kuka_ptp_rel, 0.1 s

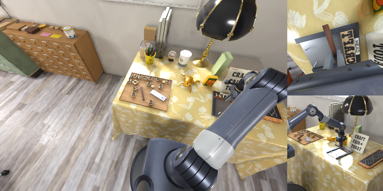R joints 31 65 52 0 63 -117, 579 -313 72, 0 0 -100, 100 -6 0, 14. Torso joints 498. Base. Camera 10 171 751, 54 15 -83, 26 -96 0

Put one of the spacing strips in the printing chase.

PTP_REL {A1 0.56, A2 0.82, A3 -1.64, A4 -0.15, A5 0.71, A6 0.32}
GRIP(9.0)
